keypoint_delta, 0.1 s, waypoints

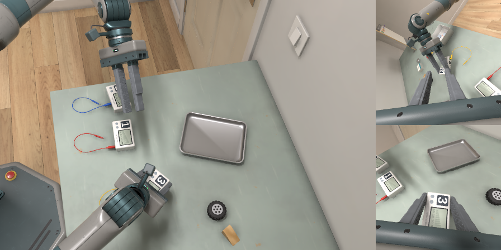R 9 1078 459, 30 75 59, 79 15 -59, 59. L -66 908 588, 22 56 -80, -77 61 21, 34. Camera 1154, 7 86 51, 100 -9 0

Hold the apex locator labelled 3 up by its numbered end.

R505483496510490506484503510 L505496475505507507500503501
